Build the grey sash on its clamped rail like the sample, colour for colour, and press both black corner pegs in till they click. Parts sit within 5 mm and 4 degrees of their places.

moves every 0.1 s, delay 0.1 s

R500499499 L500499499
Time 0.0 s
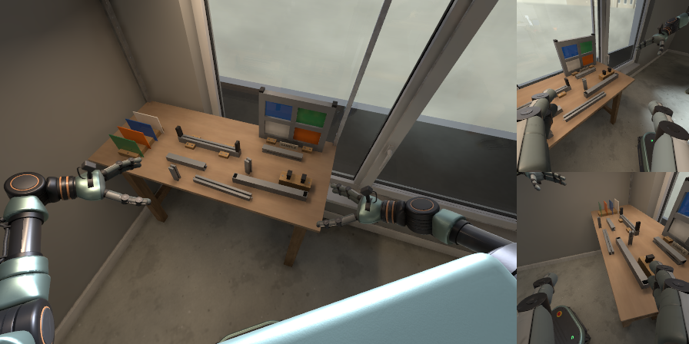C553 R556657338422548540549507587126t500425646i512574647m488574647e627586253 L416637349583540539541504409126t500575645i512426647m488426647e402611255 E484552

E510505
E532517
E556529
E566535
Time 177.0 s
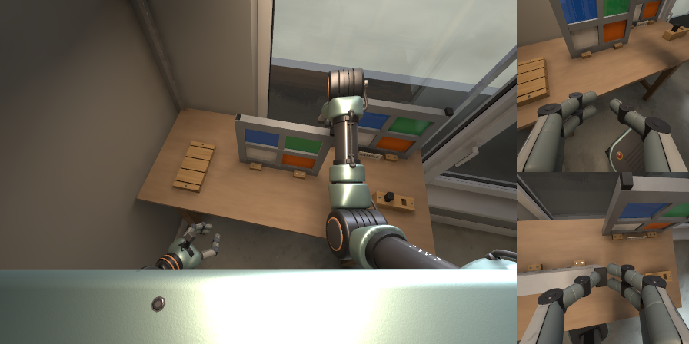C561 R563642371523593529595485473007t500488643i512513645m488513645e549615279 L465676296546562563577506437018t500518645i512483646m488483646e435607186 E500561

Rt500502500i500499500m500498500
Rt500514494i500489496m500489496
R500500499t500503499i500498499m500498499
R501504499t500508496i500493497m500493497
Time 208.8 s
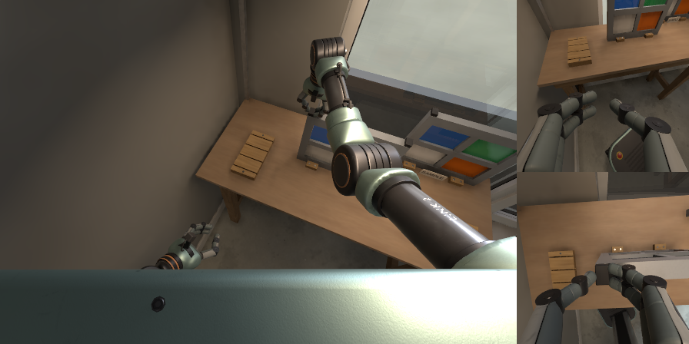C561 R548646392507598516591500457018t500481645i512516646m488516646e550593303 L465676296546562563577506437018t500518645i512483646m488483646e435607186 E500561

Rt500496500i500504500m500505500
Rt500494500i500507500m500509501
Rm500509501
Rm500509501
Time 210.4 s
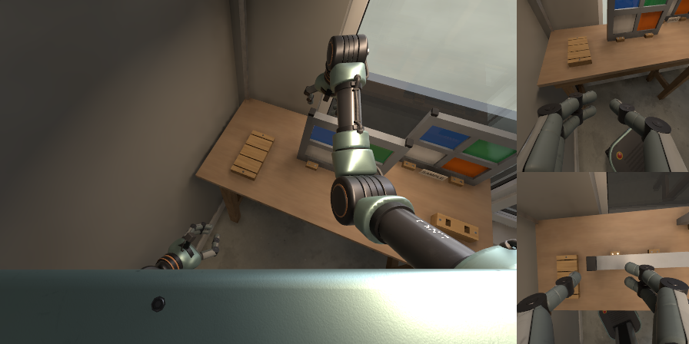C561 R554633384506595532591508458065t500458645i512541646m488540646e551605293 L465676296546562563577506437018t500518645i512483646m488483646e435607186 E500561

R522483471512500501500
R520486472512500501500
R518489475511500501500
R513494482509500500500
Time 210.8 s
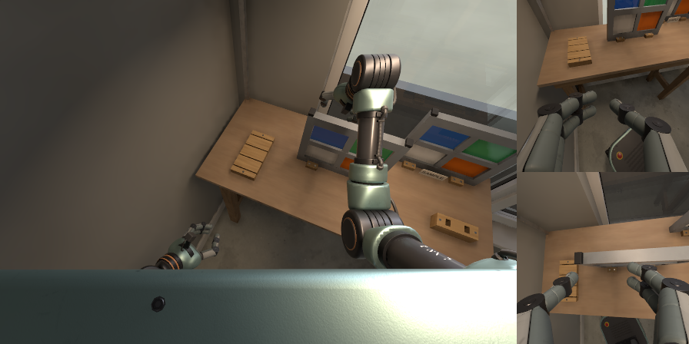C561 R563626372505587549590517461069t500456646i512542646m488543646e559618276 L465676296546562563577506437018t500518645i512483646m488483646e435607186 E500561

R507499490507500500500
R502502496
hold
hold
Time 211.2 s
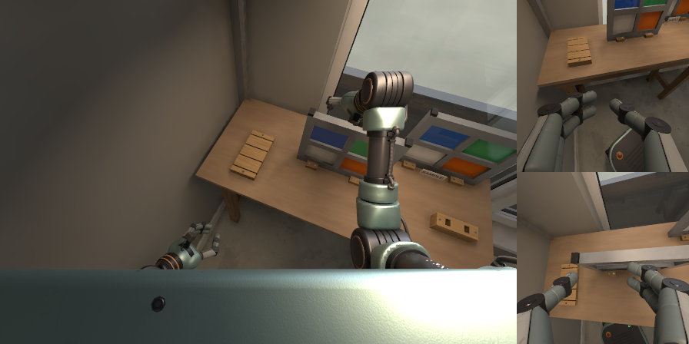C561 R564626369505584554590520462070t500456646i512542646m488543646e561621271 L465676296546562563577506437018t500518645i512483646m488483646e435607187 E500561

R500499499
hold
hold
hold
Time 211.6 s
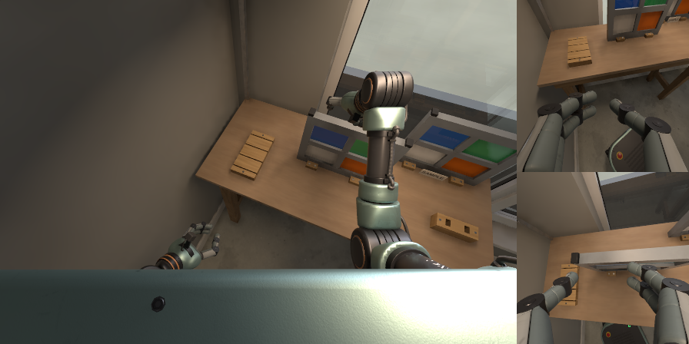C561 R564626369505584554590520462070t500456646i512542646m488543646e561621271 L465676296546562563577506437018t500518645i512483646m488483646e435607186 E500561

hold
hold
hold
hold
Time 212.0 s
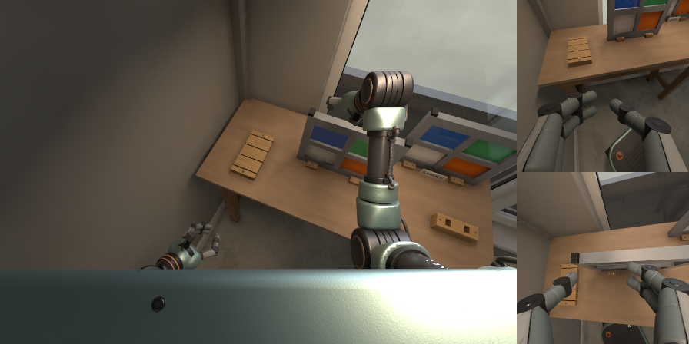C561 R564626369505584554590520462070t500456646i512542646m488543646e561621271 L465676296546562563577506437018t500518645i512483646m488483646e435607186 E500561

done
